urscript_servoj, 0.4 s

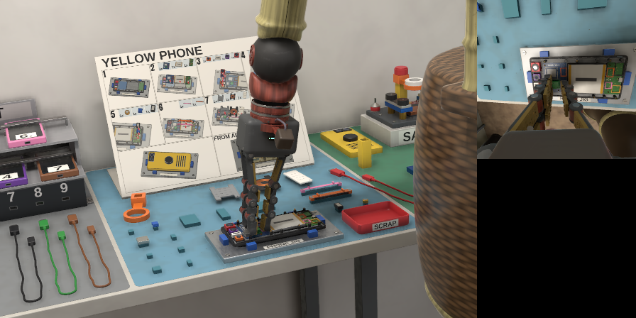R joints -23 19 71 77 47 10 -11, 444 218 847, 4 16 -99, -19 -97 -17, 15. Torso joints 412. Base. Camera -623 825 1386, 83 -45 -33, -50 -87 -7
servoj([-0.4057, 0.3264, 1.2417, 1.3377, 0.8193, 0.1824, -0.1992])
rq_move(225)
set_torso([0.412])
set_base([0.000, 0.000, 0.0000])

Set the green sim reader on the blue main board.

servoj([-0.4046, 0.3183, 1.2430, 1.3415, 0.8206, 0.1825, -0.2004])
set_base([0.000, 0.000, 0.0001])
